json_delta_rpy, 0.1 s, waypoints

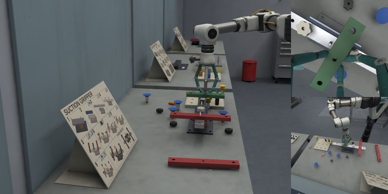R 275 -504 160, 1 1 -100, -44 -90 -2, 29, tips 0 -33 199, 10 10 197, -12 9 196. Base. Camera 969 981 603, -25 -93 -27, -97 26 0

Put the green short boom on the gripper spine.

{"arm": {"position": {"x": 0.0, "y": -2.5, "z": -5.7}, "rotation": {"roll": -0.1, "pitch": -0.1, "yaw": 0.4}, "grip": 0.08, "thumb": {"thumb_x": 0.0, "thumb_y": 31.7, "thumb_z": -9.8}, "index": {"index_x": 1.9, "index_y": -20.2, "index_z": -3.3}, "middle": {"middle_x": -1.4, "middle_y": -19.5, "middle_z": -3.4}}, "base": {"forward": 0.0, "left": 0.5, "turn_left": 0.0}}
